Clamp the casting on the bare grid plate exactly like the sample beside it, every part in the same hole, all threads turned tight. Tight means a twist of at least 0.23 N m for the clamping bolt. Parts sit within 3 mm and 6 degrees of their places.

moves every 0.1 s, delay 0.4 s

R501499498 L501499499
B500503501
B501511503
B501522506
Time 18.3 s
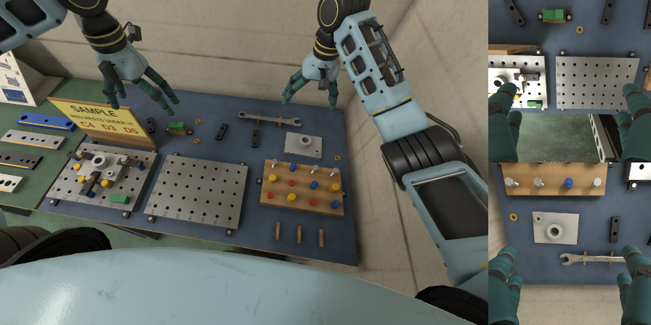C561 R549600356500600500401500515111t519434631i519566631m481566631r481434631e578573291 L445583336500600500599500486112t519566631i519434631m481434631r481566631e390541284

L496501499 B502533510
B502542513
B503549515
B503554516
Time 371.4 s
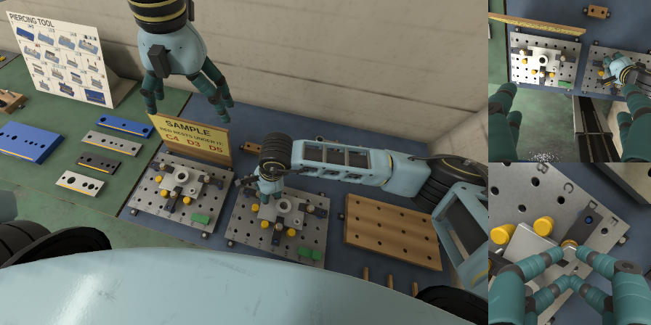C561 R520643304499600502480498598010t518487630i519513631m481505628r481495628e593580282 L479564314500600500599500486112t519566631i519434631m481434631r481566631e407526298

R493500492500569500500
R491500493500569500500e487523486
R490500495500569500500e485521488
R490500498500570500500e486513494
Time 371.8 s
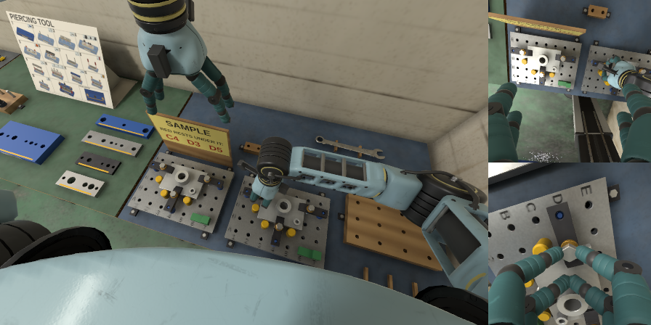C561 R519643301500600500562500579010t518486630i519513631m481505628r481495628e592587277 L479564314500600500599500486112t519566631i519434631m481434631r481566631e407526297

R490500500500570500500e489504502
R490500502501570500500e491499506
R491500504501569500500e491499505
R493500506500569500500e491499504
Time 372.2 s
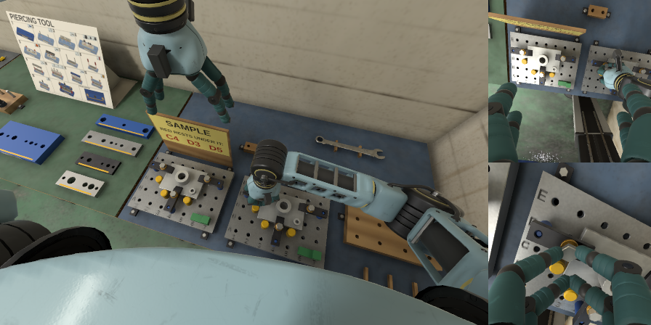C561 R516643299500600500600500504010t518486630i519513631m481505628r481495628e587595273 L479564314500600500599500486112t519566631i519434631m481434631r481566631e407526297

R494500508500570500500e492500503
R497500509500570500500e493500503
R499500510500570500500e496499503
R501499510501569500500e498499502
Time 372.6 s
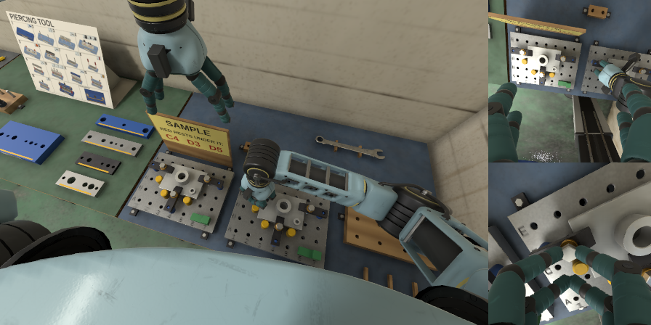C561 R512643300500600500568500427010t518486630i519513631m481505628r481495628e584596274 L479564315500600500599500486112t519566631i519434631m481434631r481566631e407526297

R503499509501569500500e499501500
R506499508501570500500e501500499
R508499507500570500500e502502497
R509500505500570500500
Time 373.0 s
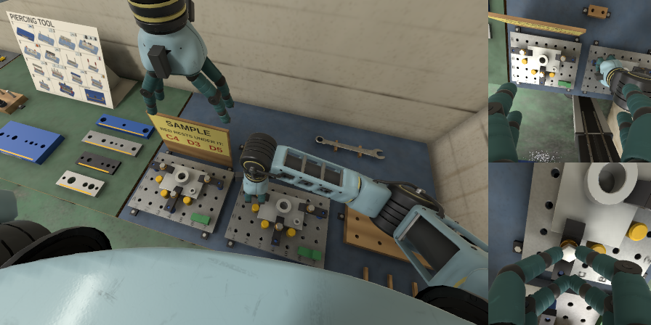C561 R511643304500600499488499401010t518486630i519513631m481505628r481495628e581596275 L479564315500600500599500486112t519566631i519434631m481434631r481566631e407526298

R510500503500565500500
R507499501500545500500
R504499500
hold
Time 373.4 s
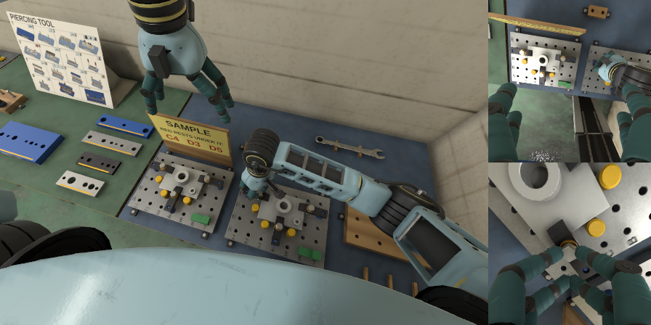C561 R513643307500600500417500445010t518486630i519513631m481505628r481495628e581596274 L479564315500600500599500486112t519566631i519434631m481434631r481566631e407526298

R501499499501501500500
hold
hold
R501499499500500500500t501516493i500474486m500482489r500518489
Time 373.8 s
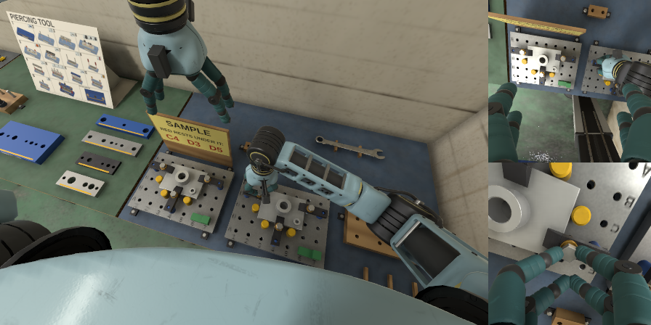C561 R515643308500600500400500492010t518486630i519513631m481505628r481495628e581600271 L479564315500600500599500486112t519566631i519434631m481434631r481566631e407526298

Rt500505498i500491496m500494497r500507497
Rt500499500i500501500m500501500r500499500
Rt500497500i500503500m500503500r500497500
Rt500495500i500504500m500504500r500495500
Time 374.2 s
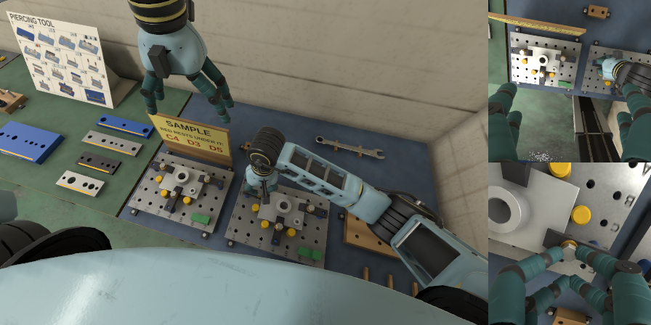C561 R515643308500600500400500493010t518486630i519513631m481505628r481495628e581600271 L479564315500600500599500486112t519566631i519434631m481434631r481566631e407526298

R500500499t500493500i500505499m500510501r500490501
Rt500496500i500505500m500511502r500490502
Ri500503500r500491502
R500500499500496500500m500506502
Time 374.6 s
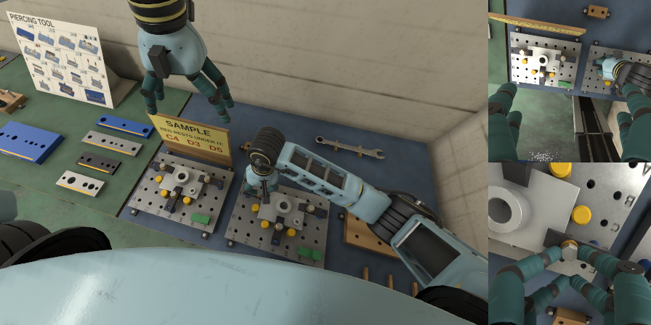C561 R515643308500600500400500493016t518484630i519516631m481508628r481492629e581600271 L479564315500600500599500486112t519566631i519434631m481434631r481566631e407526298

R497499498500477500500r500496501
R494499497500456500500t500500501
R492499495500441500500
R493500494500436500500m500501500
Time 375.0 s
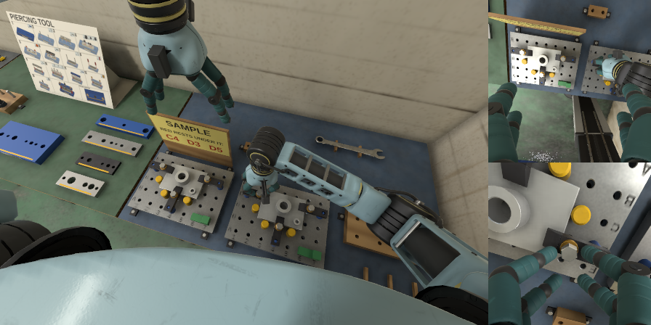C561 R515643308500600500400500492025t518479630i519520631m481518630r481483630e581600271 L479564315500600500599500486112t519566631i519434631m481434631r481566631e407526298

R494500492500435500500
R496500490500434500500
R497499489500434500500
R499499489499434500500
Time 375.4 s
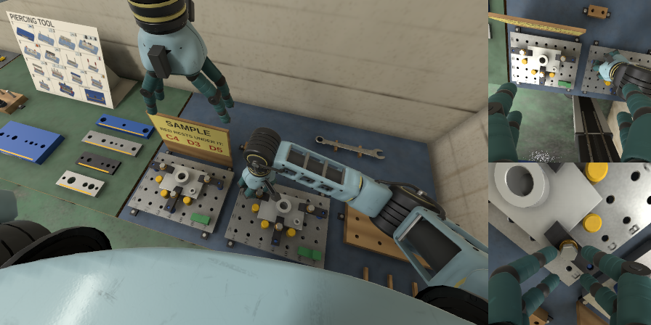C561 R513643307500600500418500442025t518479631i519520631m481520631r481480631e581596274 L479564315500600500599500486112t519566631i519434631m481434631r481566631e407526298

R501499489499434500500
R503499490499435500500
R505499490500435500500
R507500491500434500500
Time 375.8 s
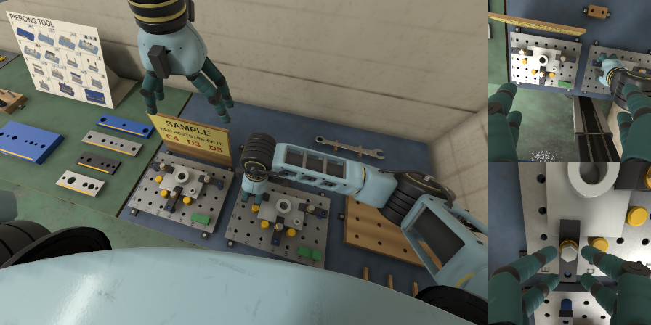C561 R511643304500600501486501401025t518479631i519520631m481520631r481480631e583591279 L479564314500600500599500486112t519566631i519434631m481434631r481566631e407526298

R508500492500434500500
R510499494499434500500
R510499496499434500500
R511499498500434500500
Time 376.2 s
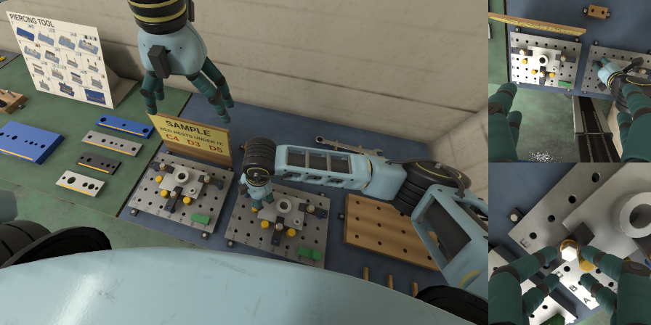C561 R512643300500600500563500422025t518479631i519520631m481520631r481480631e586585282 L479564314500600500599500486112t519566631i519434631m481434631r481566631e407526297

R510500500500435500500
R510499502500435500500
R509499504499435500500
R508499506499434500500
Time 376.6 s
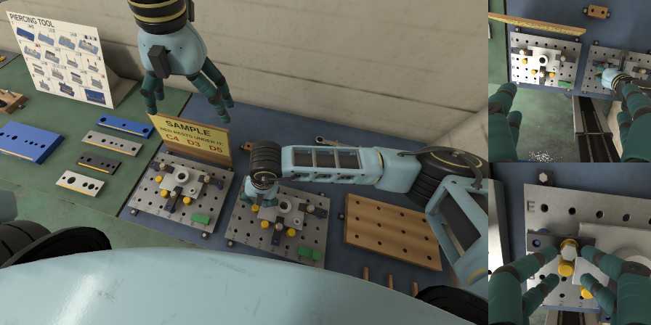C561 R515643299500600500600500493025t518479631i519520631m481520631r481480631e589578285 L479564314500600500599500486112t519566631i519434631m481434631r481566631e407526298

R507500507500434500500
R505500508500434500500
R502499509500434500500
R500499509500434500500
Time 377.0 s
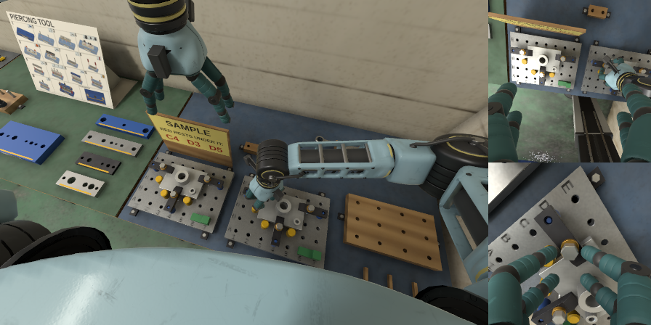C561 R518643300500600500573500568025t518479631i519520631m481520631r481480631e591572286 L479564314500600500599500486112t519566631i519434631m481434631r481566631e407526298

R498499509500434500500
R497500508500438500500
R498499505500457500500
R499500502500479500500
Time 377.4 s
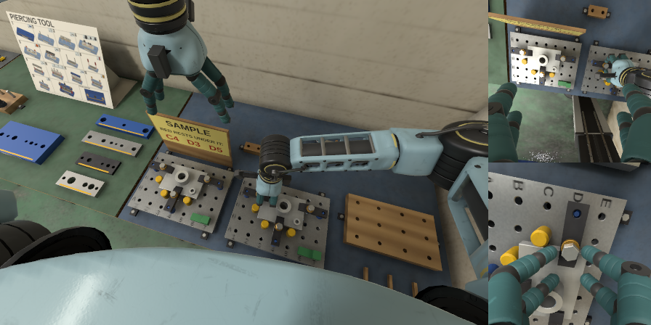C561 R520643303500600500500500600025t518479631i519520631m481520631r481480631e591566288 L479564314500600500599500486112t519566631i519434631m481434631r481566631e407526298

hold
R500499499500499500500
hold
hold
